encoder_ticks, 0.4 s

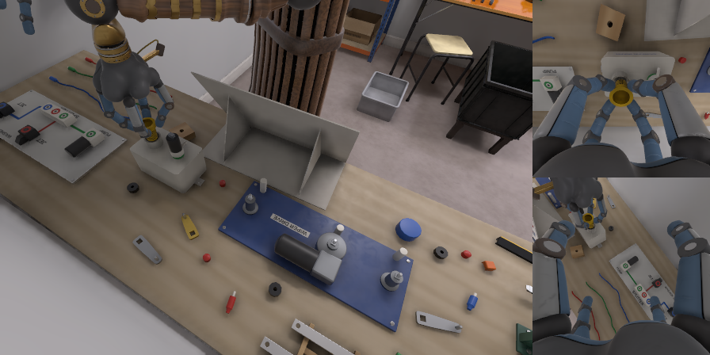R joints -2 2 -6 110 40 -94 62, 567 9 337, 12 66 -74, 74 -55 -37, 195, tips 0 -110 179, 109 0 179, 0 109 179, -109 0 179. L joints -21 -10 20 108 3 -98 -9, 462 260 165, 0 0 -100, -98 19 0, 38, tips 0 29 178, 29 1 178, 0 -29 178, -29 0 178. Torso joints 682. Base. Camera 430 844 644, -29 -51 -81, -90 44 4
2024,2069,1979,3299,2500,975,2749,195,0,-110,179,109,0,179,0,109,179,-109,0,179,1805,1929,2278,3275,2088,933,1944,38,0,29,178,29,1,178,0,-29,178,-29,0,178,682,0,0,2048

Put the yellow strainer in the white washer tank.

2024,2069,1979,3299,2500,975,2749,195,0,-110,179,109,0,179,0,109,179,-109,0,179,1806,1928,2274,3234,2087,977,1945,24,0,21,175,15,-1,172,0,-15,172,-16,0,172,682,0,0,2048
